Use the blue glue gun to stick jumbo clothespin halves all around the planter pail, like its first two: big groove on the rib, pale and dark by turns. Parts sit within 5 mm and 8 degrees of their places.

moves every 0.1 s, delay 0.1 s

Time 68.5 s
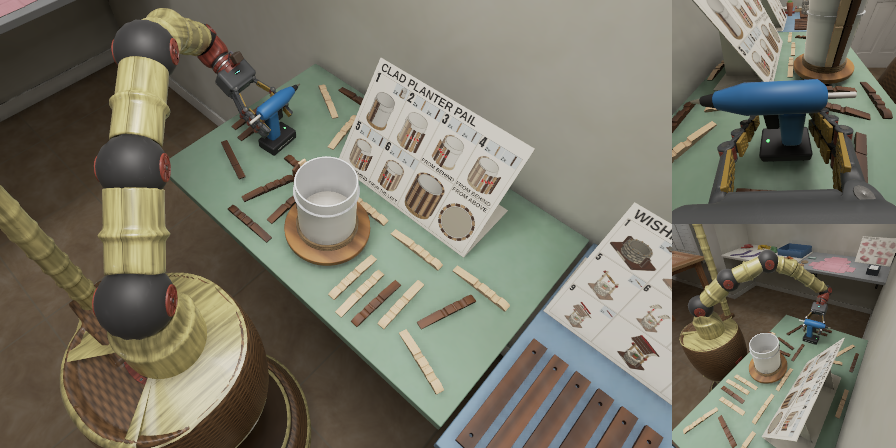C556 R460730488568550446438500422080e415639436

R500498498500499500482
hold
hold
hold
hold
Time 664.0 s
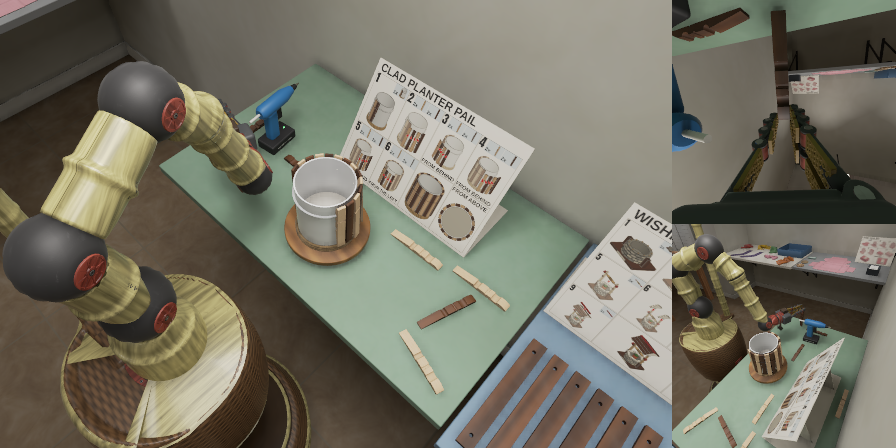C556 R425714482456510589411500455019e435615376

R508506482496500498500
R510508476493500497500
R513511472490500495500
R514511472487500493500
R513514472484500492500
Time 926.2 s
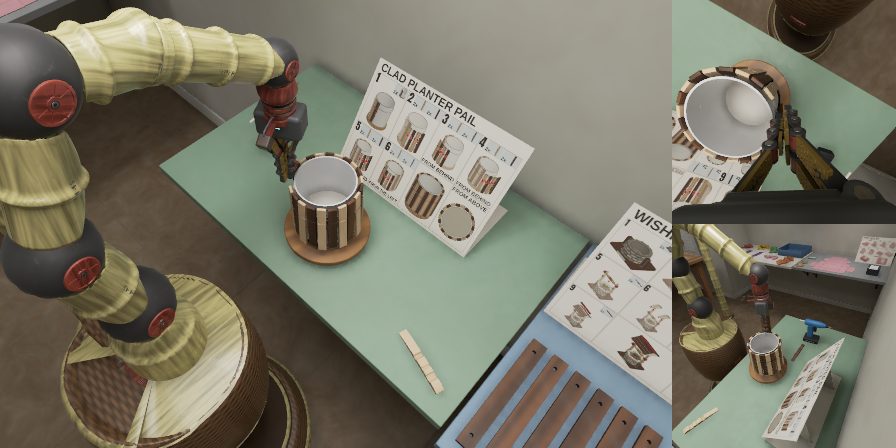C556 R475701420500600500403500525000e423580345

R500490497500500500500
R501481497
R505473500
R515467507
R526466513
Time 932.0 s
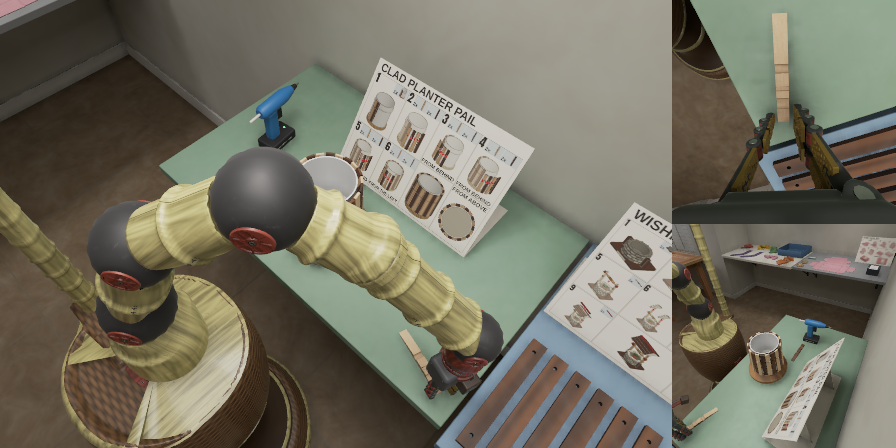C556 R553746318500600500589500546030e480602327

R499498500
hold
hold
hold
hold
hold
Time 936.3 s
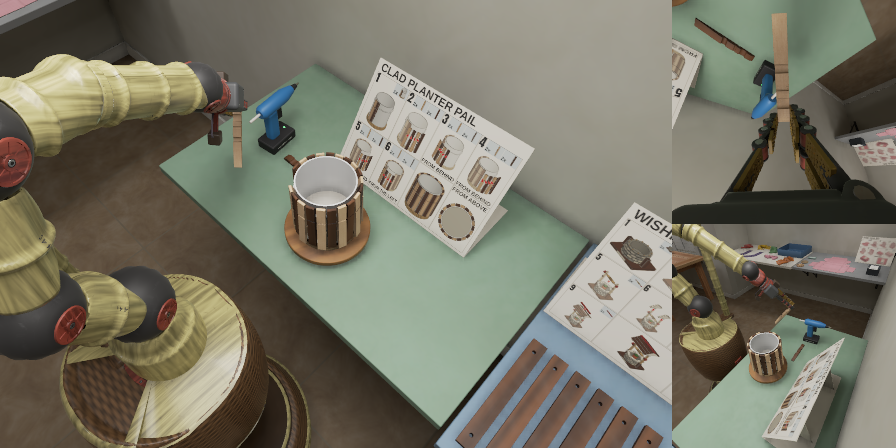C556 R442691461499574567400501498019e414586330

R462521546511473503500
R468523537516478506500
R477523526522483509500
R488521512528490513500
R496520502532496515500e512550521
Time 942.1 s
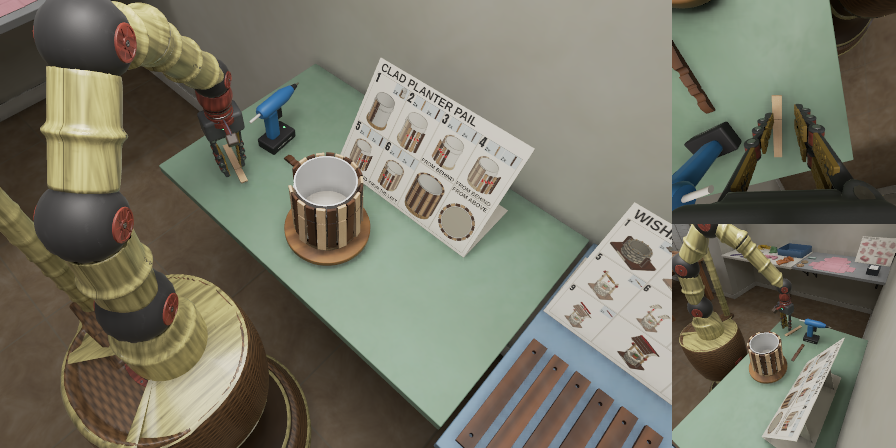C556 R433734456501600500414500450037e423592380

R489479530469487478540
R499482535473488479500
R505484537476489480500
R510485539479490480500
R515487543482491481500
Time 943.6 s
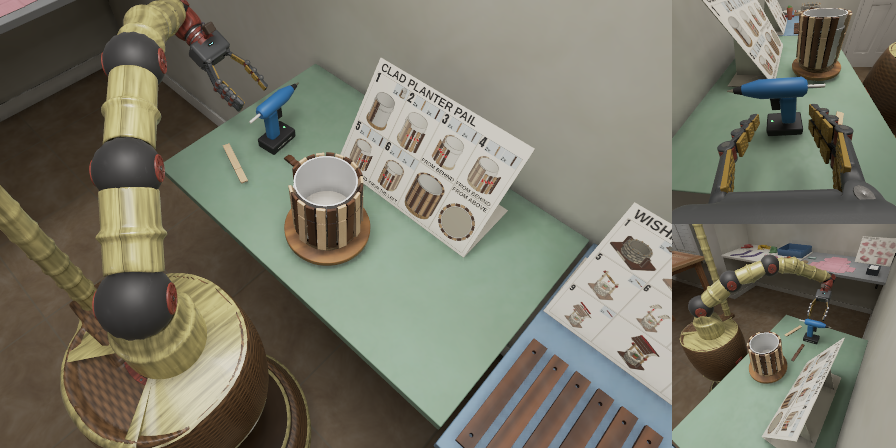C556 R443718501568550447438500422080e406647439

R508505493500499500500
R515509487500498500500
R520513483500498500500
R524515480
R524516481500499500500
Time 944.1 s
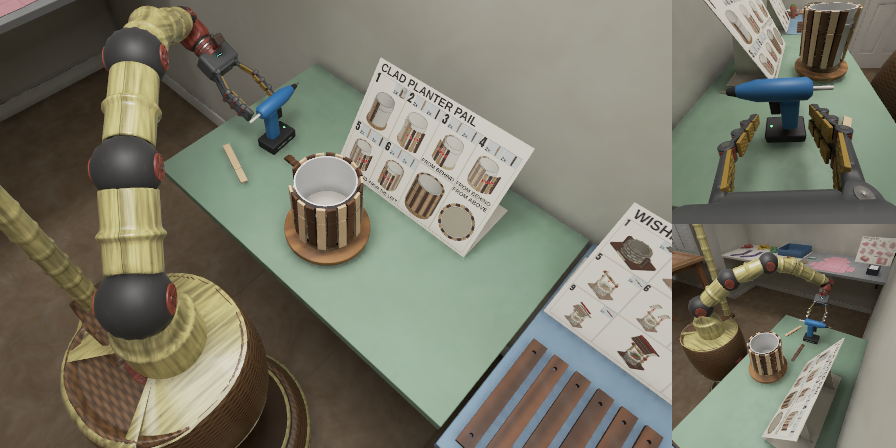C556 R450724496569550448440500420080e409643437

R522514483
R517511485
R511506489
R507503493
hold
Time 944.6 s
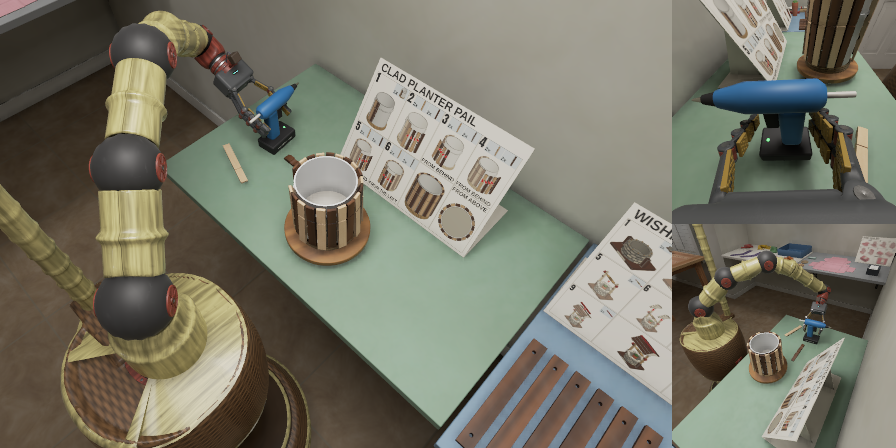C556 R459730489570550449441500420080e413640435

R501499498
R500498499500500501482
hold
R500498498500500500500
R500498498
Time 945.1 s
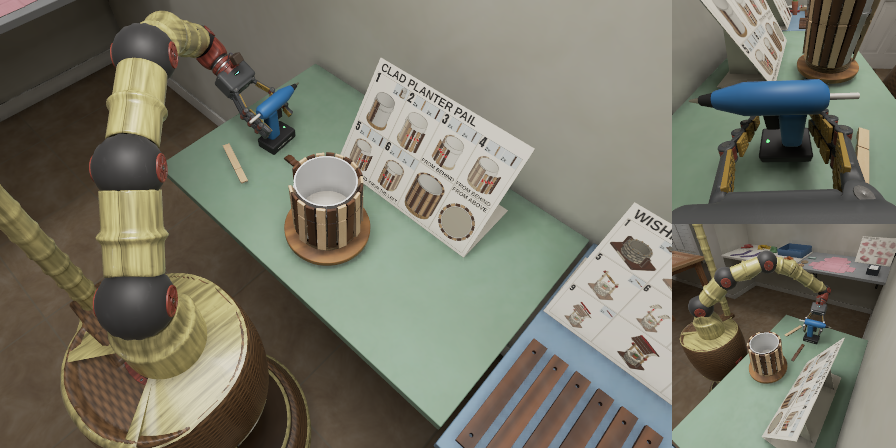C556 R460731489569550448440500420078e414640434

hold
hold
R500498499500500500491
hold
hold
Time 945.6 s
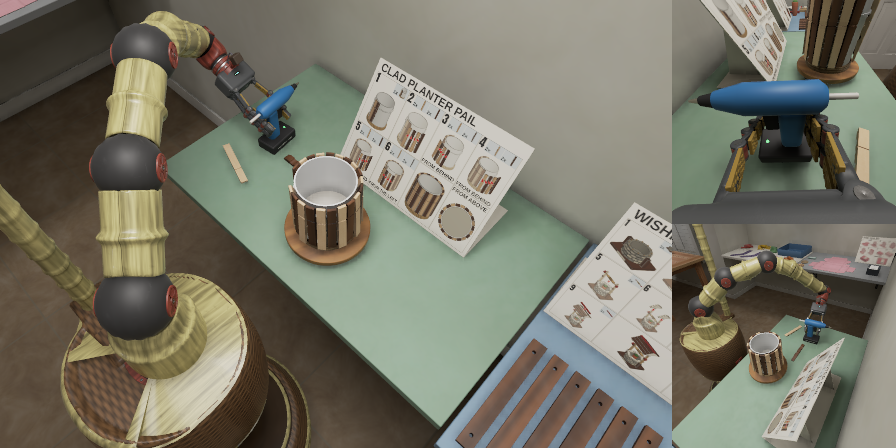C556 R460731489570550448440500420056e414640435

hold
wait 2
R500494498
R500490497
R498484491500503500500
R495480483500507501500
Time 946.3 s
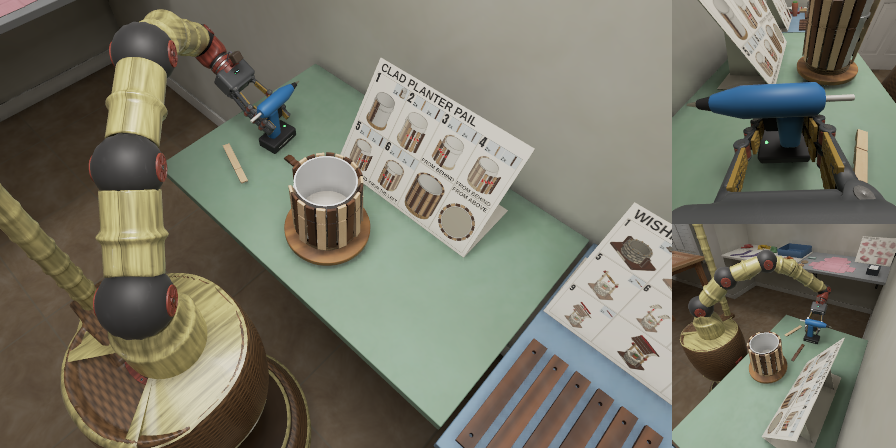C556 R460729488569550448440500420054e414639434

R492480471499512501500
R489484460498517502500
R487487453497520502500
R486488451497521503500
R486488449498522503500
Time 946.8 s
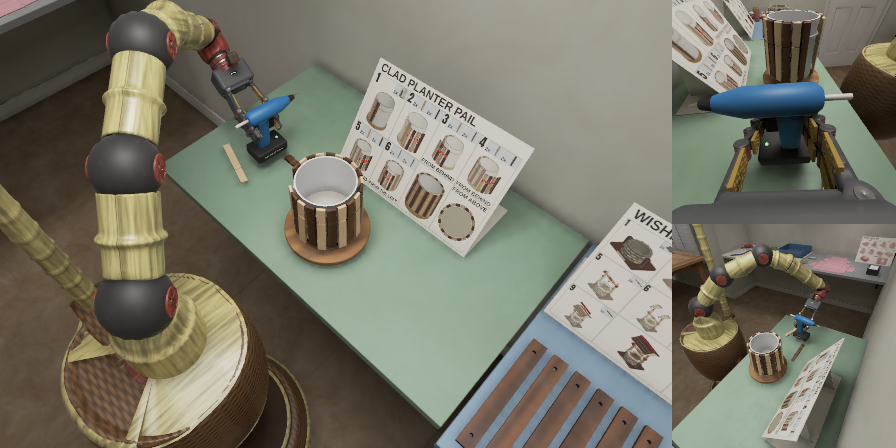C556 R455721470552550431422496438054e417631429

R485488450498522503500
R485488450498522504500
R485489450498522504500
R486488450499522504500
R486489450499522504500
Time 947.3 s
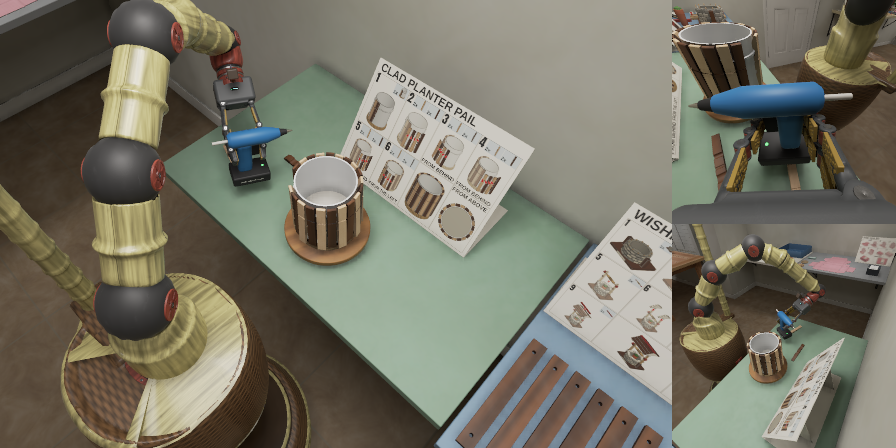C556 R448717447523550417406490468054e424619420

R486489453499522504500
R487490456499520503500
R490492467499515502500
R493494478500510502500
R496496489500505502500
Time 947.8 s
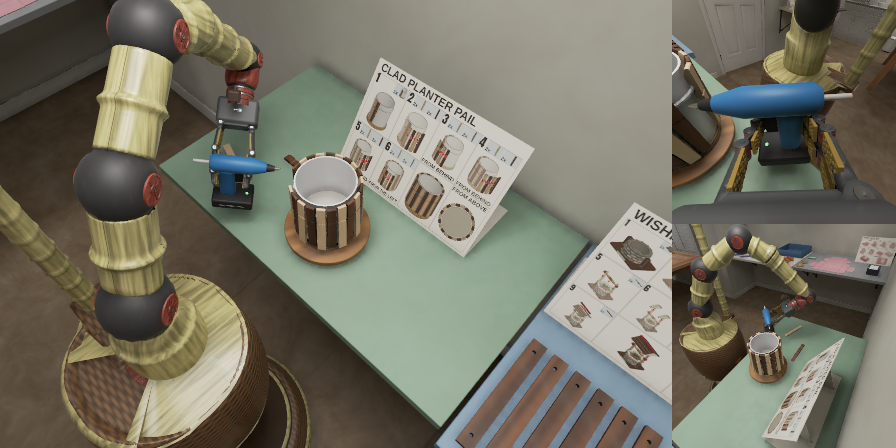C556 R441713425490550414401484502054e432609407

hold
R500498499499501500500
R500498499
R500498498500500500500
hold
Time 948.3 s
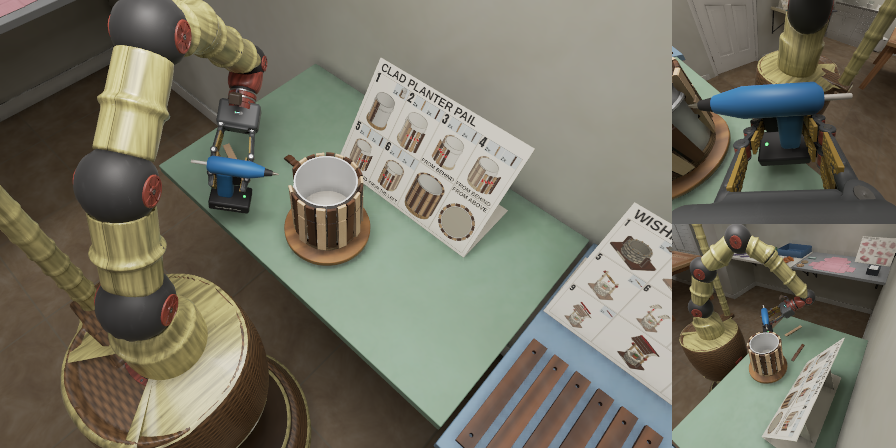C556 R440713422485549414402483507054e433608406

R503498497
R507498496
R512498495
R514498494
R512498494
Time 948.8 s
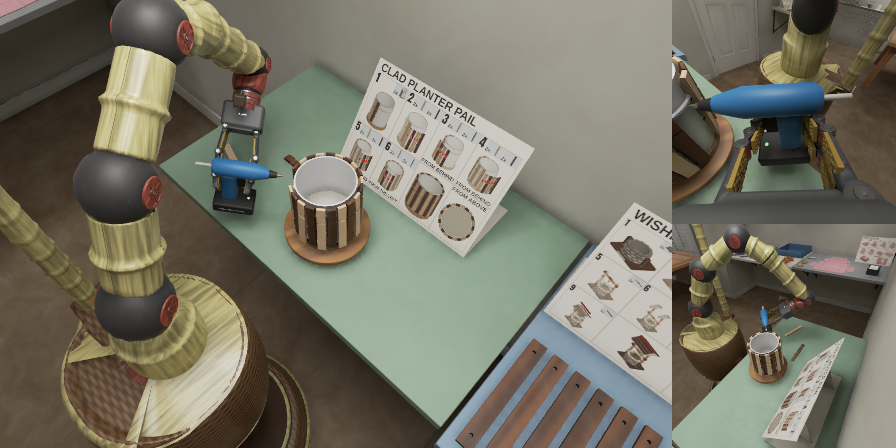C556 R443713421485549414402483507054e434607405

R509498495
R504498497
hold
R500498499500500500494
hold
hold
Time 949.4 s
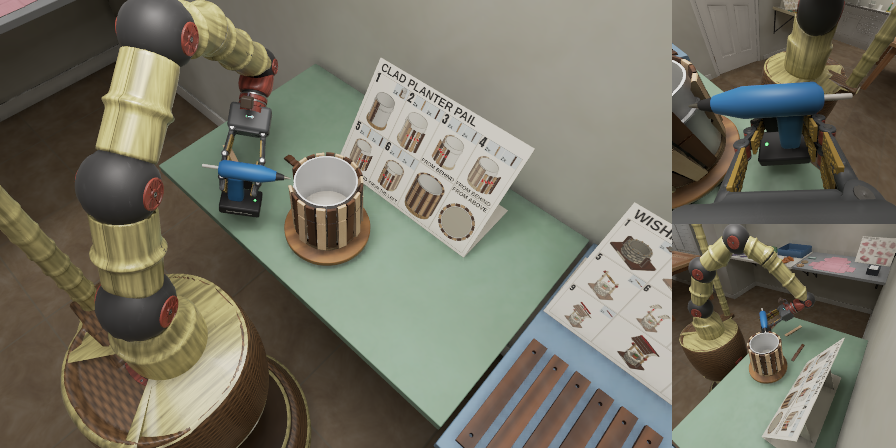C556 R447713419485549414402483507054e436607404

hold
hold
hold
hold
R500501499
R500505498
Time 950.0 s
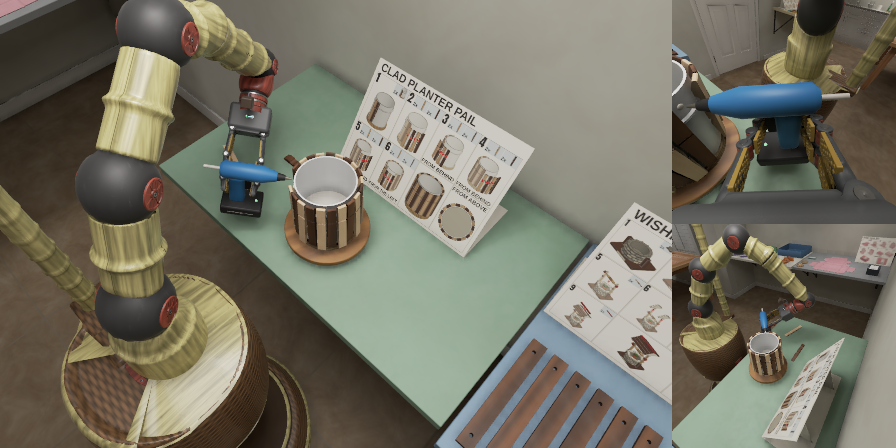C556 R447713420485549414402483507049e436607404

R500508498
R500509499
R500509499
R500508499
R500507498
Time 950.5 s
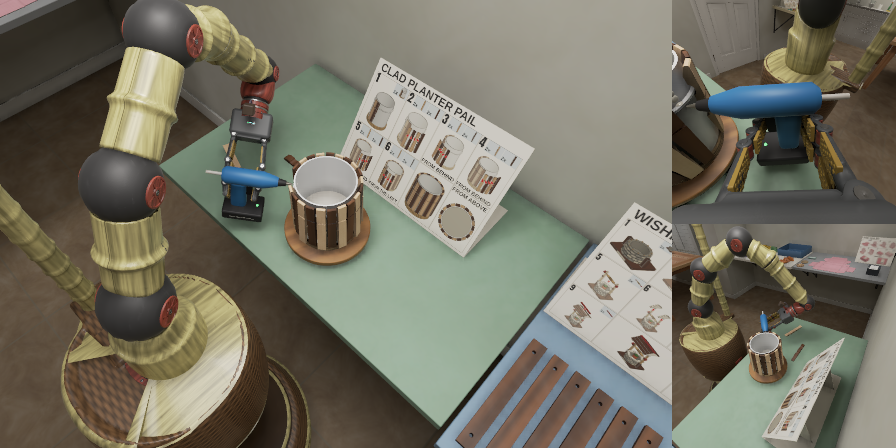C556 R447718420485549414402483507049e437610407

R500507498501500500505
R500504498
R500500499500500500500
hold
hold
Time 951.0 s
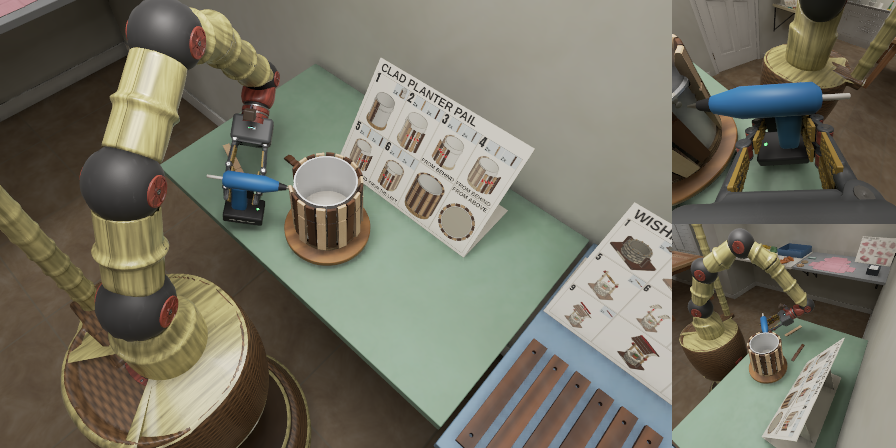C556 R447721419485549414402483507053e437611408

hold
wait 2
R496495499
R492492500500499500500
R489489507500497499500
R490489517500493499500
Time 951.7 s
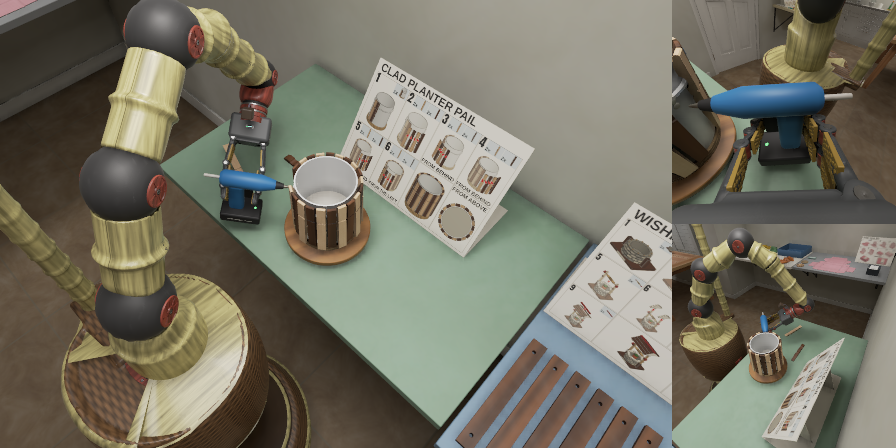C556 R445720420486549414402483506054e436611408

R499494534500486498500
R508501548500480497500
R514505558501476496500
R517507561501474495500
R518506562502473495500
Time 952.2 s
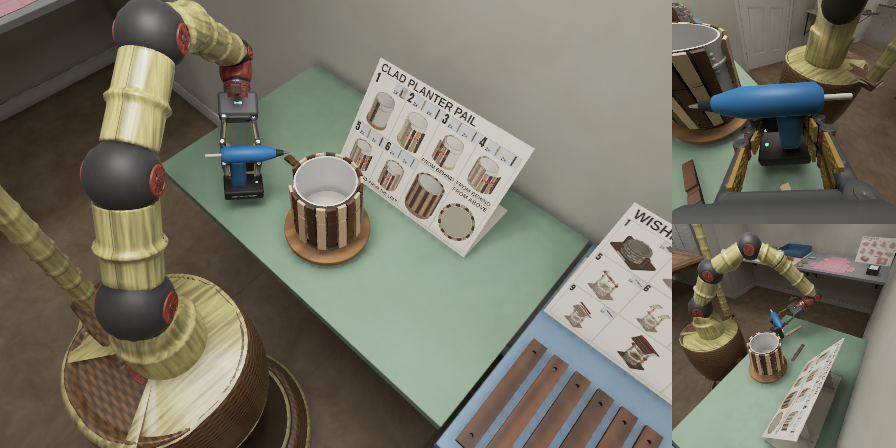C556 R446719440512549414403487480054e427618418

R518507562503473496500
R518506562503473496500
R518507562503473496500
R516508557504475496500
R513509548504479497500
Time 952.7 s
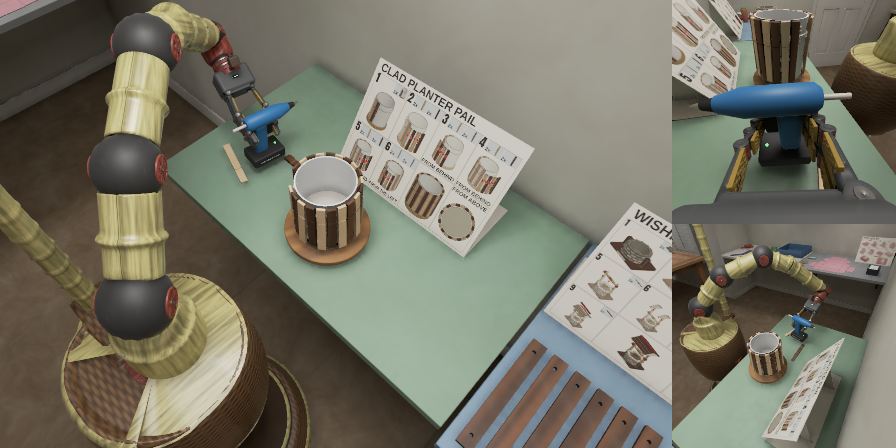C556 R454723470549550428419495441054e418633431

R509511531503486498500
R506512516501492499500
R503510505501496500500
R501507500501498500526
hold
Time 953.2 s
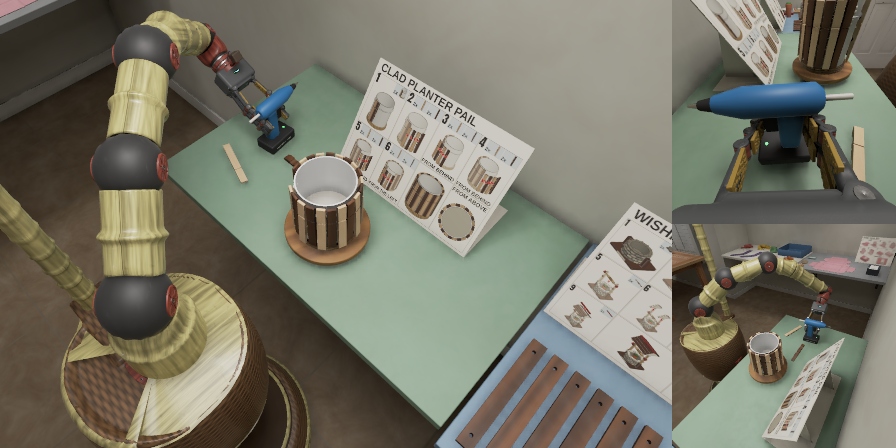C556 R459730488568550446437500422054e414641435

hold
R501500499
hold
hold
hold
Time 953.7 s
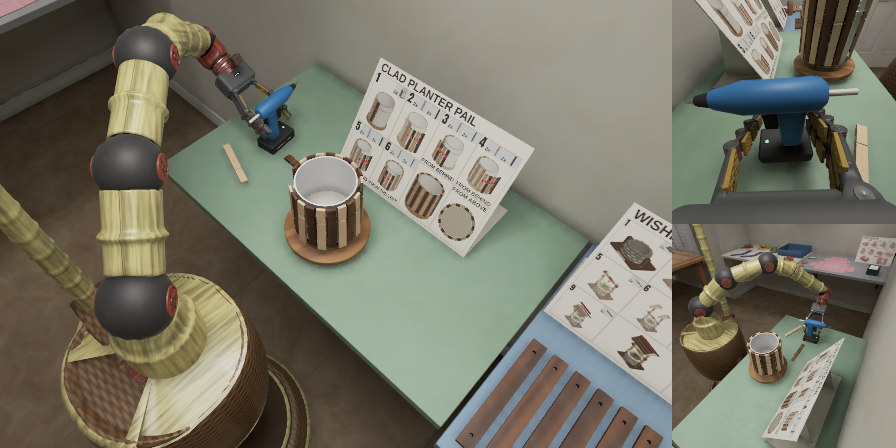C556 R459732488568550446438500422076e414641435

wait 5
R500497498
hold
hold
hold
R496496501
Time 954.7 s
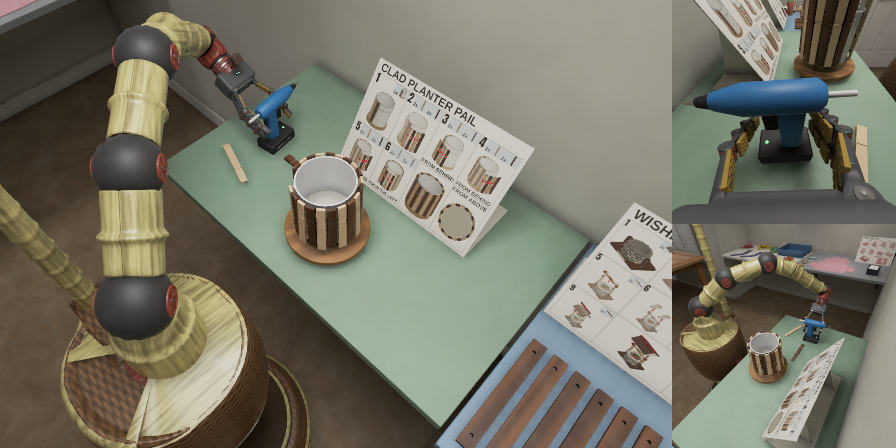C556 R459731488568550446438500422080e414641435

R492493504
R485488510
R479484515
R473481519501500501500
R470481518502501502460
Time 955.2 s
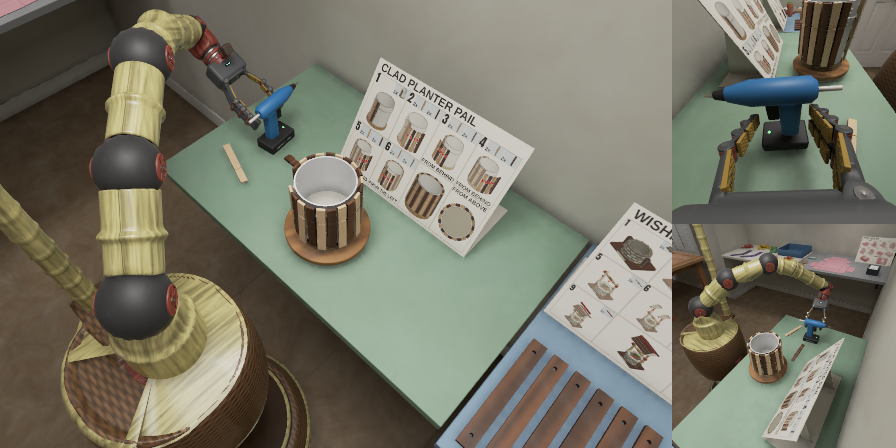C556 R452727494568550446438500422080e411643436

R469485509507505508460
R470492497513509515460
R475500485520512521500
R478507476525514524500
R480510473527515525460
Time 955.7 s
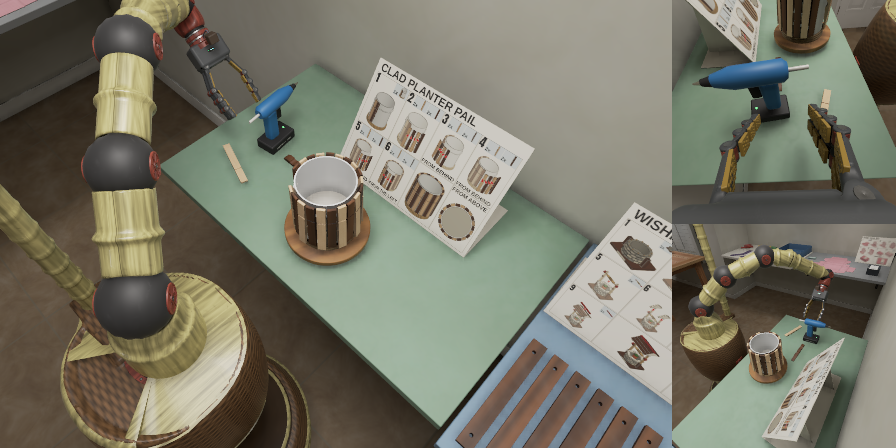C556 R437724495548574453428501430074e410634432

R480511474527515524466
R480512475527515522500
R482516477525513518500
R486520480522511515500
R491521487515508510500
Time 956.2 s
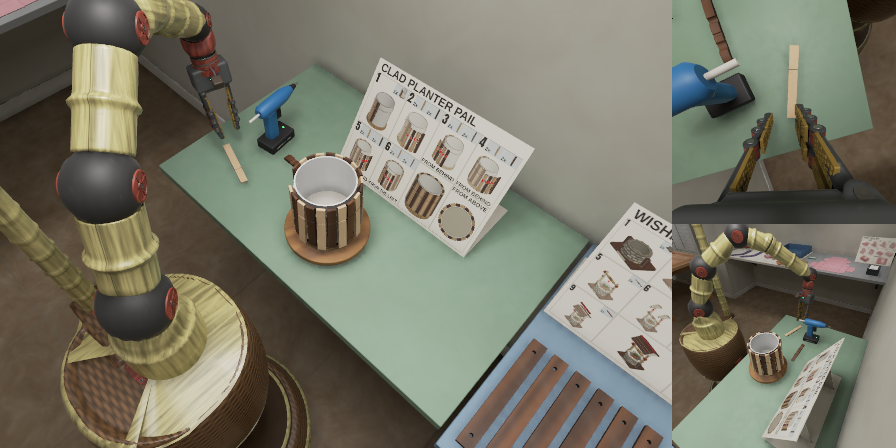C556 R428730484511598484414501448036e418606405

R497516493
R500510497
Re501497508
hold
hold
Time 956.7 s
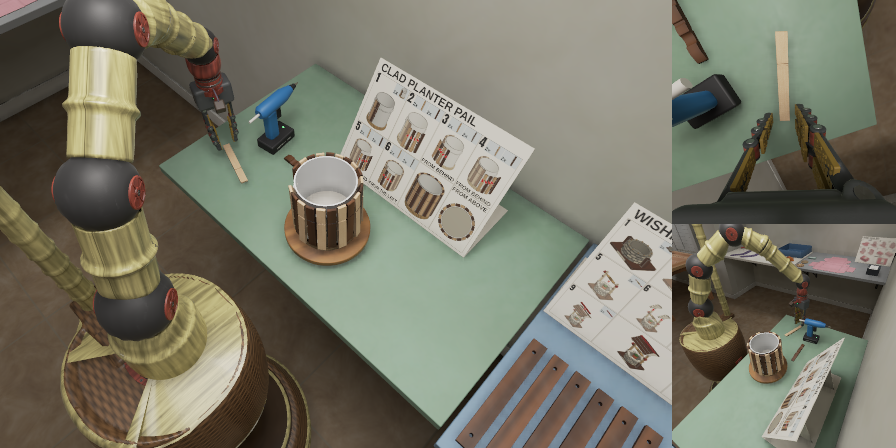C556 R426738481502600497411500455036e420603401

R500502498501500500496
R500507498
R501511498
R501512499
R500510499
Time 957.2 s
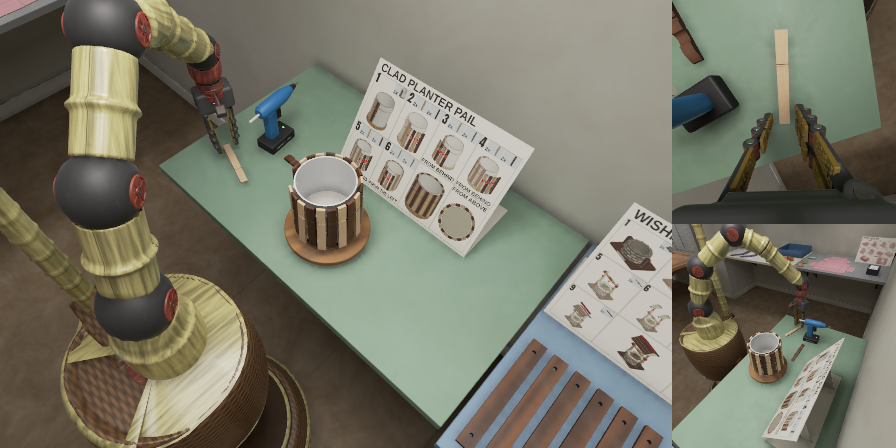C556 R426742480502600497411500455036e420604402

R500506498
hold
hold
R500498499500500500484
hold
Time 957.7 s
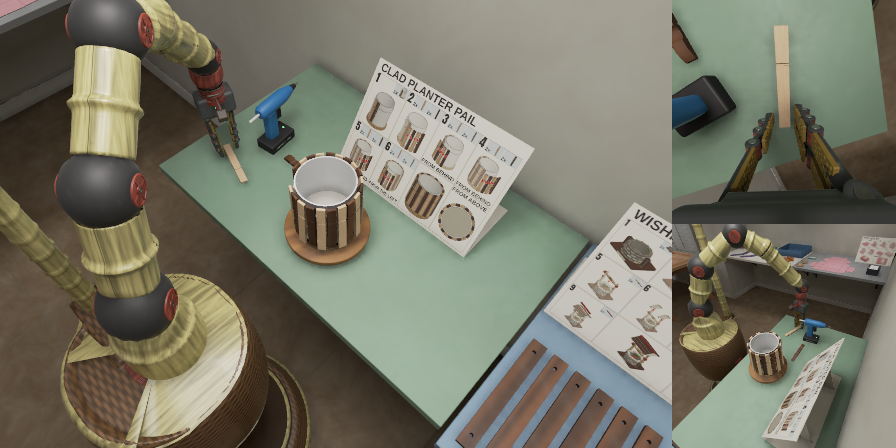C556 R426744480502600497411500455031e420605403

hold
hold
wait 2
R500492498
R501486496499499499500
R506481488494495496500
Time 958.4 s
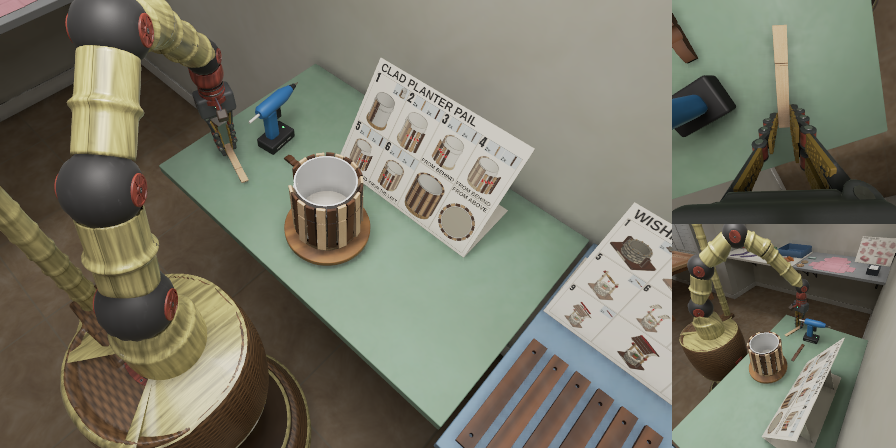C556 R426744480502600497411500455018e420605403

R512481479487491493500
R519486468480486488500
R524493459475482483500
R527496454474480478500
R529495454475480475500
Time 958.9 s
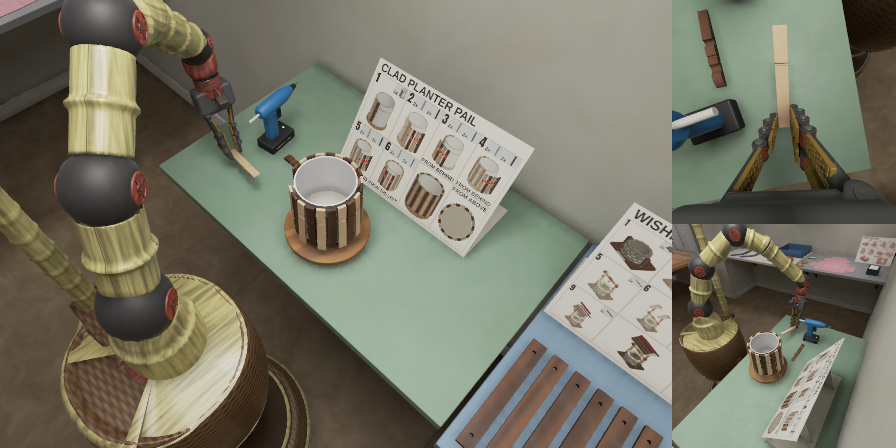C556 R432737470516596478419500441018e418605404

R529495453477480473500
R529495454478479472500
R529495454480479471500
R528495455482479469500
R528495456485479468500
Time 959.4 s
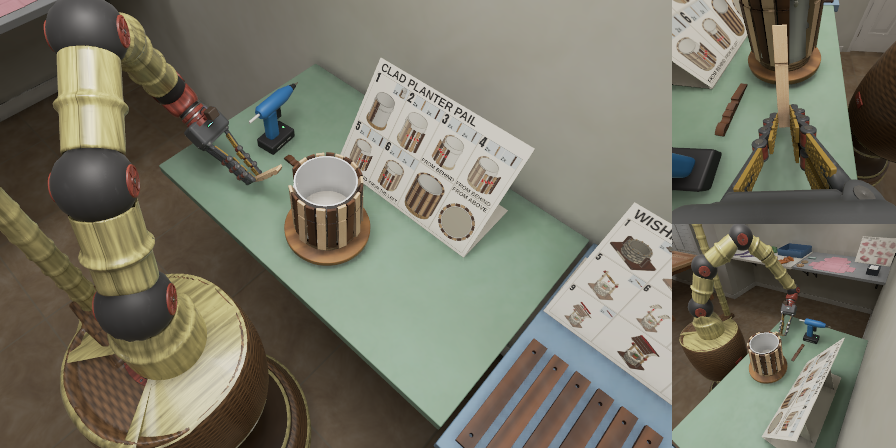C556 R448735444570559459449500414018e408611409

R527495457488480468500
R528495461491482471500
R528496467494485476500
R523498479496490485500
R516499488498495492500
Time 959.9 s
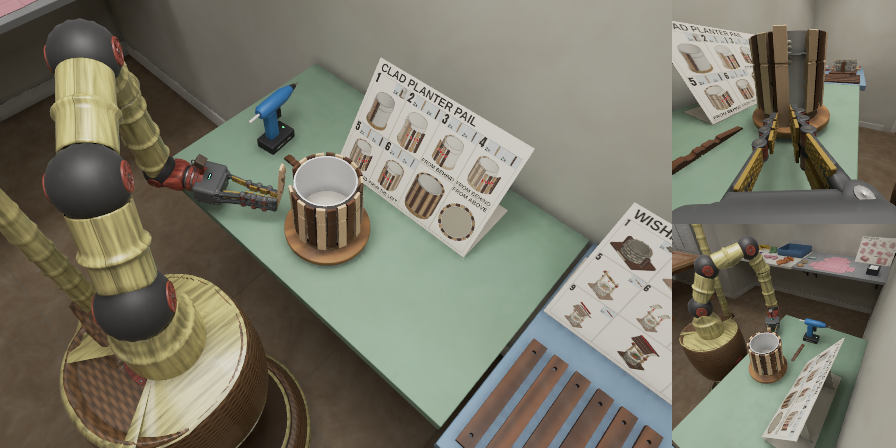C556 R463733424598508480480501402018e400626415

R508498495
hold
hold
R500499498
hold
hold
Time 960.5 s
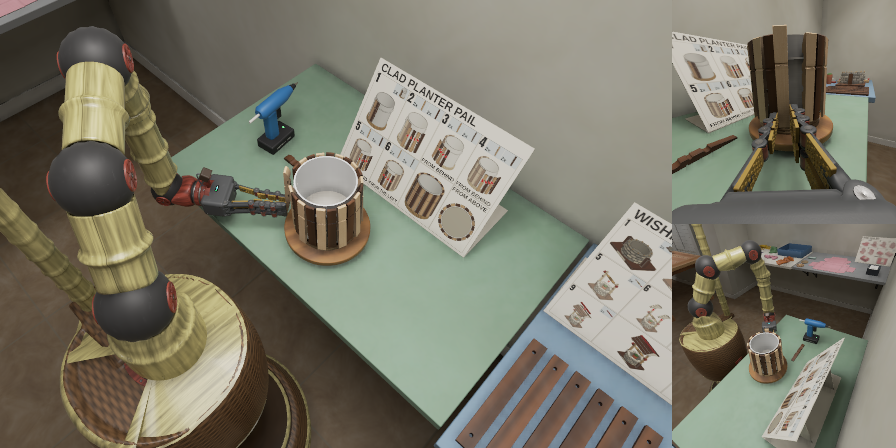C556 R467733421599500484484500401018e401630417

R500499499
hold
R500499499
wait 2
R502499497
R504500495
R506501495
R506500496
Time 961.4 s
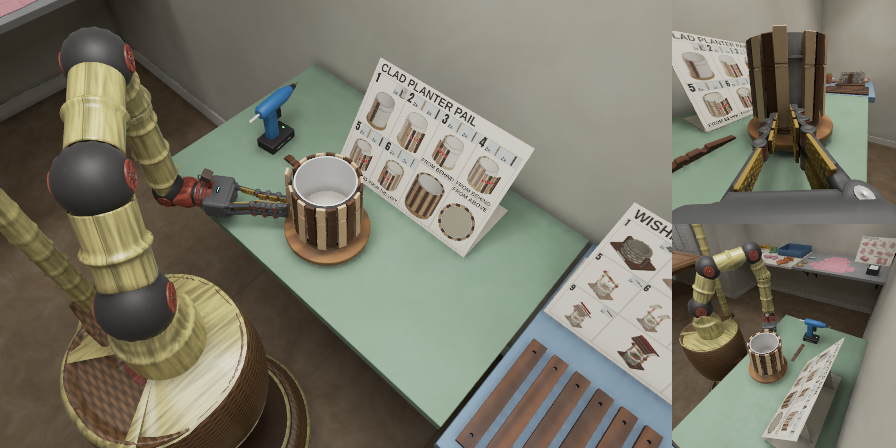C556 R468734421599500484484500401018e402630418

R504499497
R503499497
hold
R502498498
hold
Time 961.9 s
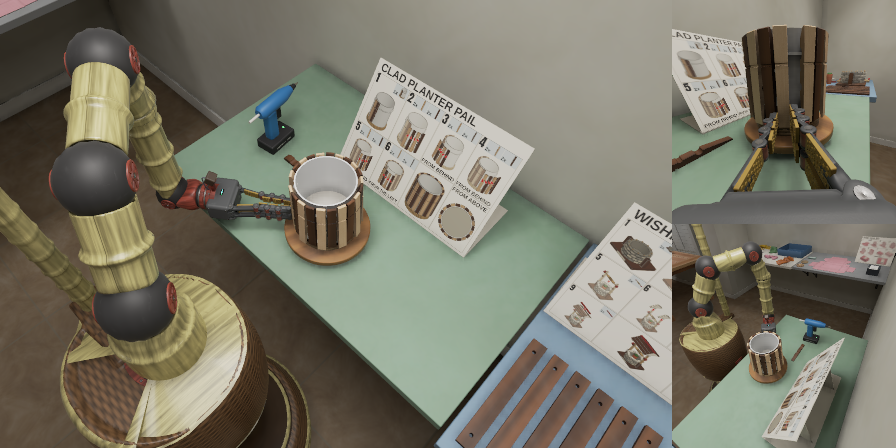C556 R470735420599500484484500401018e404630418

R502498498
hold
R502498498
R502498498
R503498498
Re499502507
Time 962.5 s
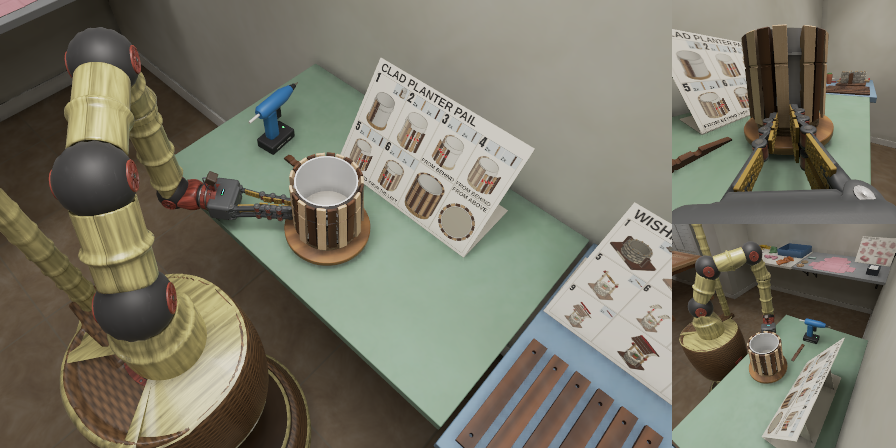C556 R471734420599500484484500401019e404630418

hold
R500499499
R500499499500499500500
hold
hold
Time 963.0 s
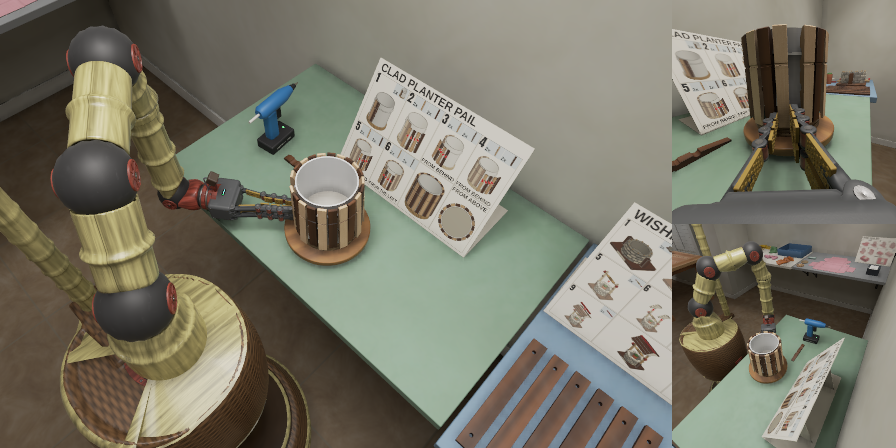C556 R471734420599500484484500401019e404630419

hold
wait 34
R500498499500500500508
hold
hold
hold
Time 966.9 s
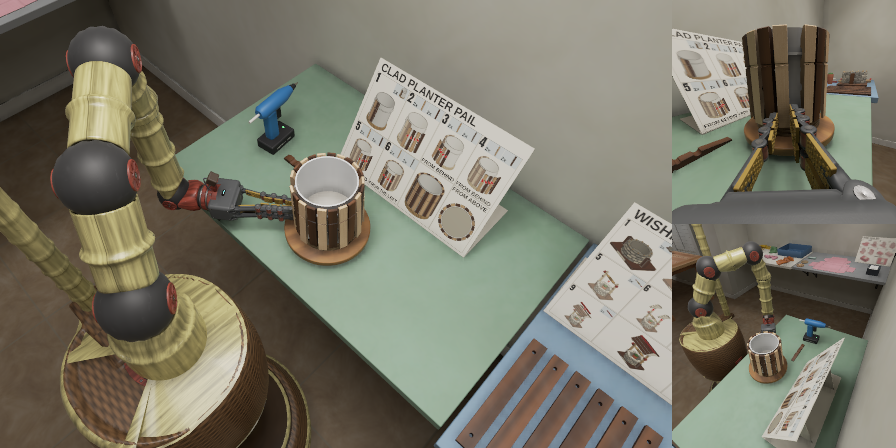C556 R471734420599500485485500401021e404630419

hold
hold
R499499498
R496499499
R490499500
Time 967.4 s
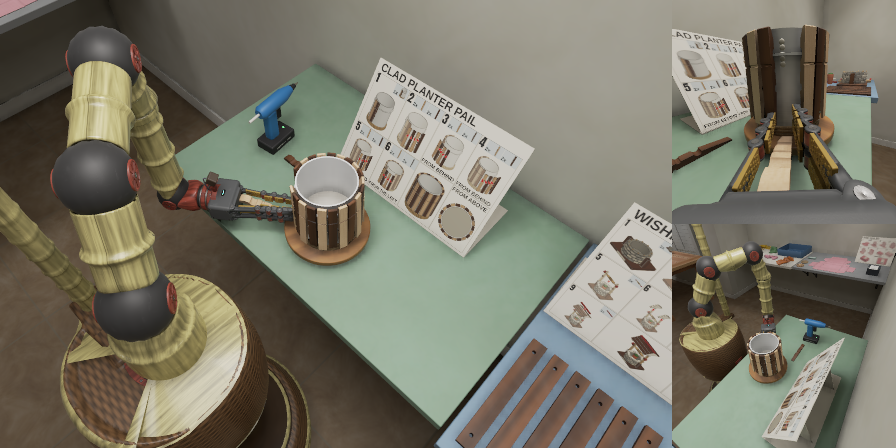C556 R471735419599500485485500401027e404630419

R481498502
R476498502
R477498503
R485499502
R494499500
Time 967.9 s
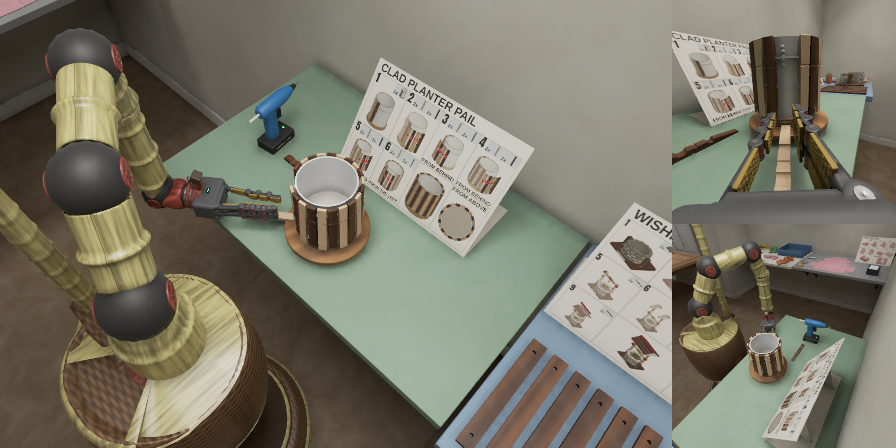C556 R462734421599500485485500401027e396631418

hold
hold
R498494499
R494489500501500501513
R489485501502501507500
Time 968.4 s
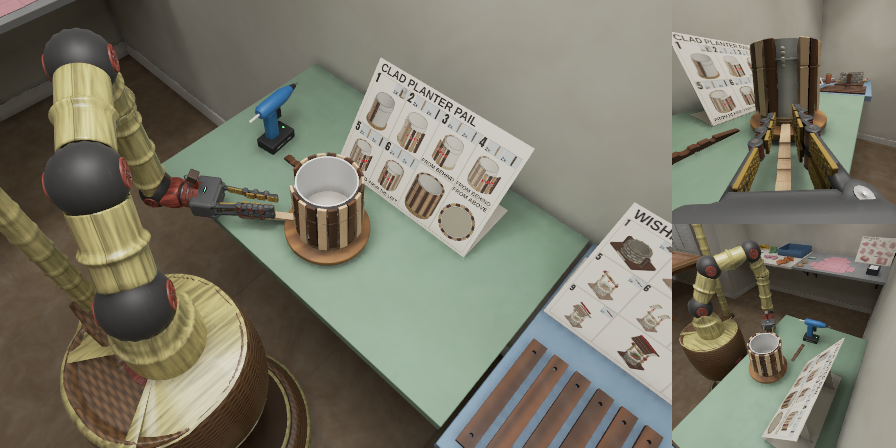C556 R459733421599501485485500401027e395630417

R485485502503501515500
R483488504505502528500
R483493505506504540500
R482497507508504548500
R480499508510504552500
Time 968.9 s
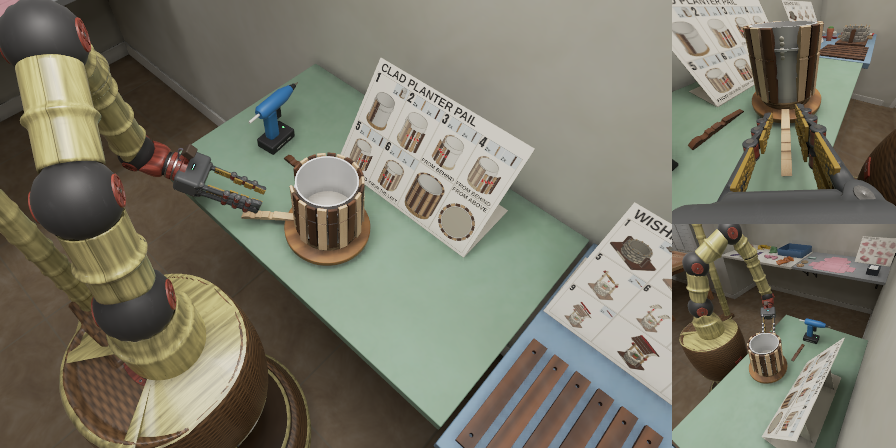C556 R451729424588545483481500402040e400605397

R478498508510504551500
R478497508510504548500
R483497508509503538500
R489497507507502526500
R494498504504501514500
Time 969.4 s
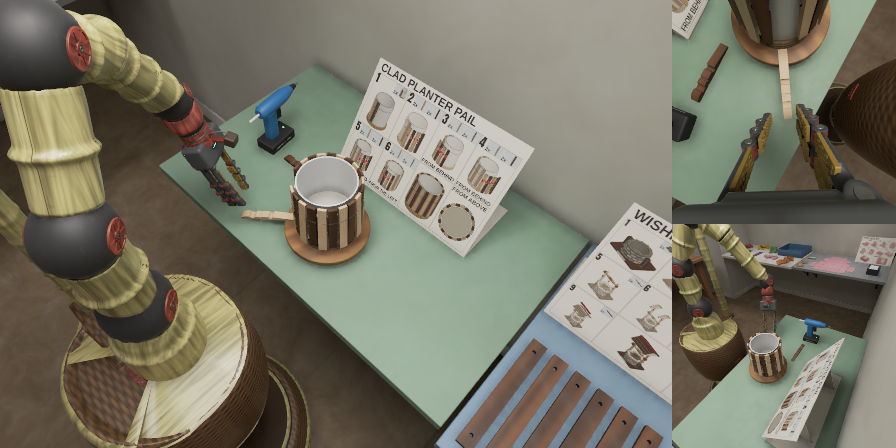C556 R441728428528596493476500403040e417584365

hold
hold
hold
R503502496500499500490
R506507493500498501500
